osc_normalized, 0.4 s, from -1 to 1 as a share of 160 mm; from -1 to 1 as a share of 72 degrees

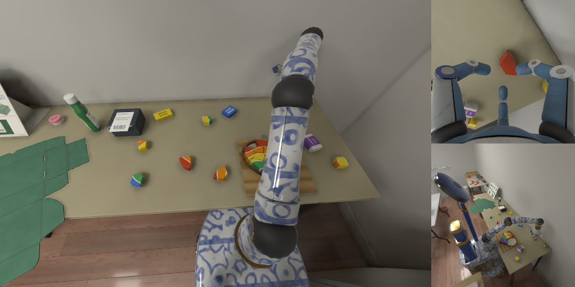R 600 -217 52, -1 0 -100, 25 -97 0, 47, tips 0 -32 133, 28 16 133, -27 16 133. Base. Camera 14 146 535, 59 -4 -81, -6 -100 0

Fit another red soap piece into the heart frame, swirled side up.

[0.020, -0.014, -0.008, 0.000, 0.000, 0.000, 0.34, 0.000, 0.000, 0.000, 0.000, 0.000, 0.000, 0.000, 0.000, 0.000, 0.000, 0.000, 0.000]
